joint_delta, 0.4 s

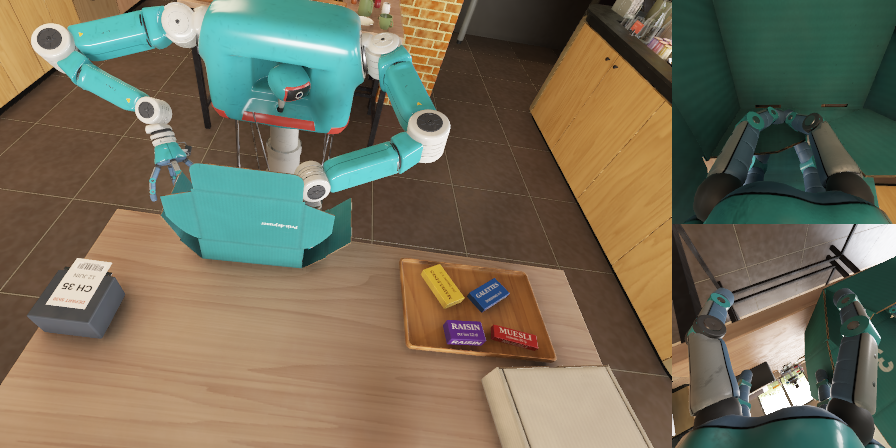R joints 35 77 -66 141 21 -47 55, 369 -221 908, 57 40 -71, 55 46 70, 126, tips 0 -71 123, 70 0 123, 0 70 123, -70 0 123. L joints 76 39 -82 91 -97 75 -66, 471 132 886, 1 -2 -100, -69 -73 1, 1, tips 0 6 124, 6 0 122, 0 -9 122, -8 0 123. Torso joints 478. Base. Camera 1056 166 1636, -66 5 -75, -8 99 13

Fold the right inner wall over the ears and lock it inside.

R513357495503427365539497t500504501i496500501m500496501r504500501 L492494496486502496490499t500474481i469500474m500531475r531500474 T501 B500500500
